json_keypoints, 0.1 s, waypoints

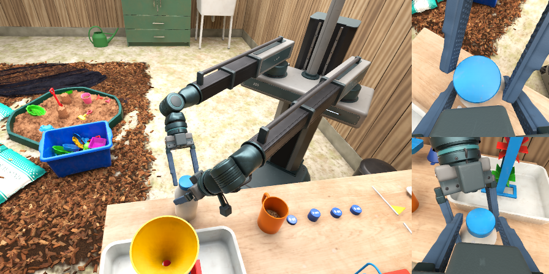R 867 -104 967, 50 64 -58, 79 -61 0, 57. L 871 -99 906, -8 -55 -83, -99 14 0, 72. Camera 1245 174 1542, -65 -39 -65, -56 83 7
{"right": {"points": [807.4, -181.8, 1036.3, 836.8, -81.0, 966.6, 897.6, -127.9, 966.7]}, "left": {"points": [880.3, -33.4, 1006.1, 825.4, -92.2, 905.9, 916.5, -105.5, 906.1]}}

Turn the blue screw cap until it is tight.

{"right": {"points": [848.2, -202.3, 1036.1, 832.0, -98.5, 966.6, 906.9, -115.0, 966.8]}, "left": {"points": [880.0, -33.1, 1005.8, 829.6, -92.8, 905.6, 912.2, -104.8, 906.0]}}
